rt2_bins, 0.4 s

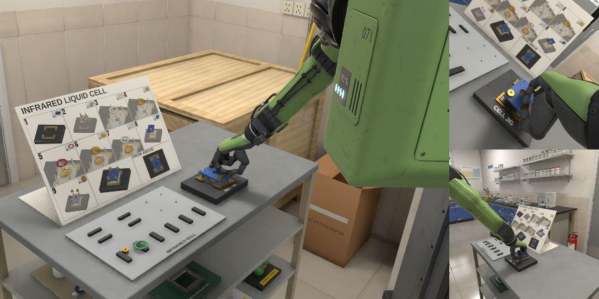R 154 -675 45, 0 0 -100, 86 -51 0, 2, tips 15 35 106, 21 58 108, 6 45 70, -10 41 62. Base. Camera 320 457 658, -12 -90 -42, -99 10 7

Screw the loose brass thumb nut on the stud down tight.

0 128 128 128 128 128 128 247 129 122 130 126 135 130 128 128 128 128 128 128 128 128 128
